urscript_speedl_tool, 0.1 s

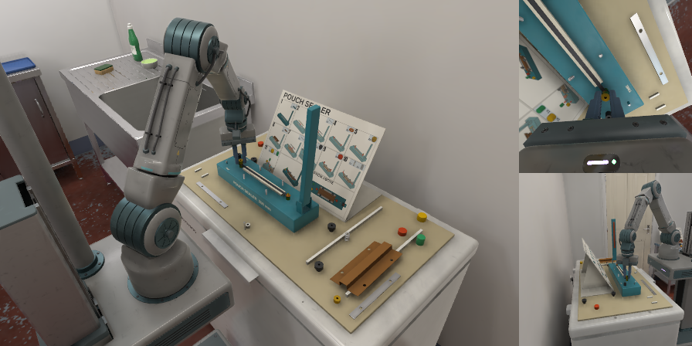R -105 669 1018, 0 100 0, -99 0 -15, 15. Base. Camera 764, -4 58 81, 100 6 0

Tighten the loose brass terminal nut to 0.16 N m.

speedl(in_tool([0.003, -0.003, 0.000, 0.00, 0.01, 2.10]), a=5)
rq_move(238)
set_base([0.000, 0.000, 0.00])
